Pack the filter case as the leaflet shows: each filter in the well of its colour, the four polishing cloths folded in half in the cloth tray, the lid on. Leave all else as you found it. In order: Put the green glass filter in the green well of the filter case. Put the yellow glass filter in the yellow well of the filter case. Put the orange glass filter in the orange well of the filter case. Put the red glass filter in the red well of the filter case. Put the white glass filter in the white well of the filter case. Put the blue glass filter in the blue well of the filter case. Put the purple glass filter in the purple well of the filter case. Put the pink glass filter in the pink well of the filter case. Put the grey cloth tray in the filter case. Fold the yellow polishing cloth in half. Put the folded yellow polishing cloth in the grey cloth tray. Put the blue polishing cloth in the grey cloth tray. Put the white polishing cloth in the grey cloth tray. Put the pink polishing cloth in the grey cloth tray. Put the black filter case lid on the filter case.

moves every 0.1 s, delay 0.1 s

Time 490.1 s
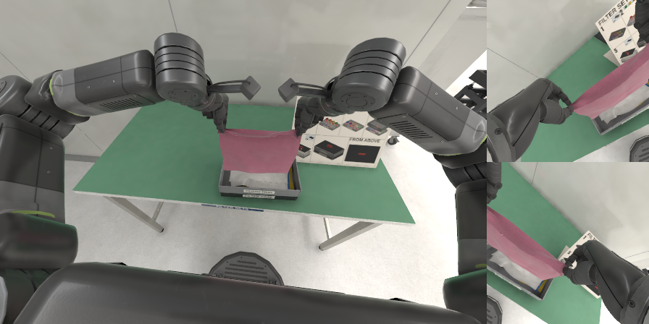C553 R535577335500600500497500600000t515549622i516563624m507545563r490543556l478542551e605559292 L481576338500600500485500401000t516453622i516439624m507455563r490458556l478458551e398545313 E506552

B499491501
hold
hold
hold
hold
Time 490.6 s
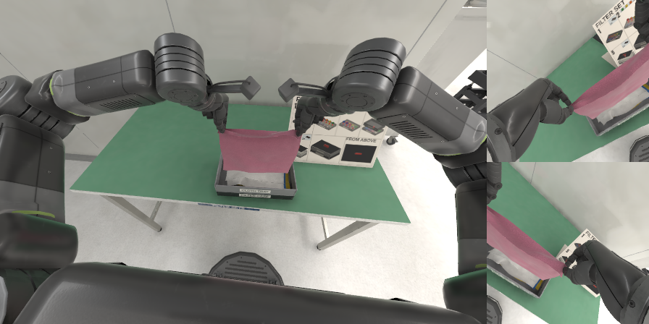C553 R535577335500600500497500600000t515549622i516563624m507545563r490543556l478542551e607559291 L482577338500600500485500401000t516453622i516439624m507455563r490458556l478458551e400545312 E506552

hold
hold
hold
hold
R499503497 L499503497
